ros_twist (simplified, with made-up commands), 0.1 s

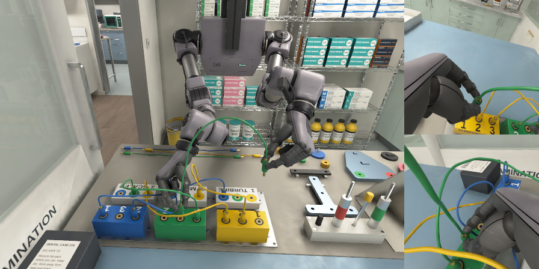R 796 -157 101, 63 32 -71, 29 -94 -17, 1, tips 12 33 124, 21 54 126, 5 45 63, -12 43 56, -28 40 51. L 767 55 221, 20 -68 -70, -91 -39 13, 0, tips 13 -35 125, 21 -57 126, 5 -45 63, -12 -43 56, -28 -40 51. Base. Camera 1215 -80 537, -87 -4 -48, -5 100 1

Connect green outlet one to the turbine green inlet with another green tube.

right_twist: {linear: {x: 0.001, y: 0.001, z: -0.020}, angular: {x: 0.00, y: 0.00, z: 0.00}}
right_gripper: {position: 0.000}
right_thumb: {thumb_x: 0.000, thumb_y: 0.000, thumb_z: 0.000}
right_index: {index_x: 0.000, index_y: 0.000, index_z: 0.000}
right_middle: {middle_x: 0.000, middle_y: 0.000, middle_z: 0.000}
right_ring: {ring_x: 0.000, ring_y: 0.000, ring_z: 0.000}
right_little: {little_x: 0.000, little_y: 0.000, little_z: 0.000}
left_twist: {linear: {x: 0.000, y: 0.000, z: 0.000}, angular: {x: 0.00, y: 0.00, z: 0.00}}
left_gripper: {position: 0.000}
left_thumb: {thumb_x: 0.000, thumb_y: 0.000, thumb_z: 0.000}
left_index: {index_x: 0.000, index_y: 0.000, index_z: 0.000}
left_middle: {middle_x: 0.000, middle_y: 0.000, middle_z: 0.000}
left_ring: {ring_x: 0.000, ring_y: 0.000, ring_z: 0.000}
left_little: {little_x: 0.000, little_y: 0.000, little_z: 0.000}
cmd_vel: {linear: {x: 0.000, y: 0.000}, angular: {z: 0.00}}
